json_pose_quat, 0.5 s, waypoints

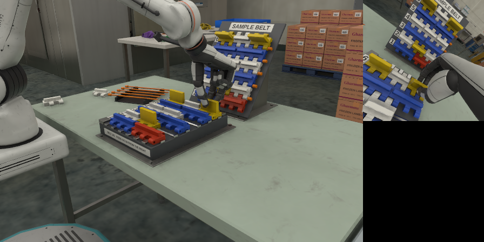R 546 -382 95, 2 2 -100, 100 -2 2, 13, tips 22 50 176, 34 83 178, 9 84 177, -14 61 79, -31 60 72. Base. Camera -164 -1003 402, 64 68 -37, 72 -69 -3
{"arm": {"position": [0.546, -0.382, 0.095], "rotation": [0.001, 0.712, 0.702, 0.016], "gripper": 0.013, "thumb": [0.022, 0.050, 0.176], "index": [0.034, 0.083, 0.178], "middle": [0.009, 0.084, 0.177], "ring": [-0.014, 0.061, 0.079], "little": [-0.031, 0.060, 0.072]}, "base": [0.000, 0.000, 0.000]}

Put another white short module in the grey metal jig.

{"arm": {"position": [0.528, -0.307, 0.150], "rotation": [0.002, 0.762, 0.648, 0.015], "gripper": 0.029, "thumb": [0.022, 0.042, 0.176], "index": [0.034, 0.091, 0.178], "middle": [0.009, 0.091, 0.177], "ring": [-0.014, 0.056, 0.091], "little": [-0.030, 0.056, 0.084]}}
